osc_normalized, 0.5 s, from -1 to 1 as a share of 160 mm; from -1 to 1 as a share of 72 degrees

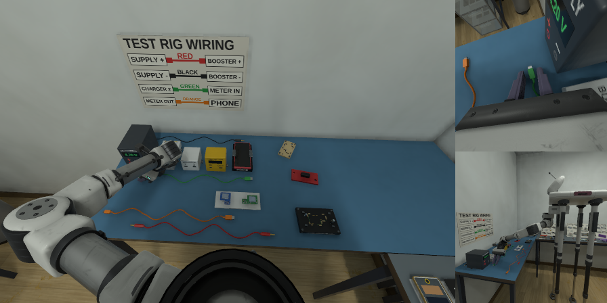R 686 377 16, 3 68 -73, 100 -6 -1, 25. Base. Camera 249 4 663, 67 3 -74, 5 -100 0

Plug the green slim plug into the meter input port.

[0.000, 0.000, 0.000, 0.001, -0.004, 0.004, 1.00, 0.000, 0.000, 0.000]
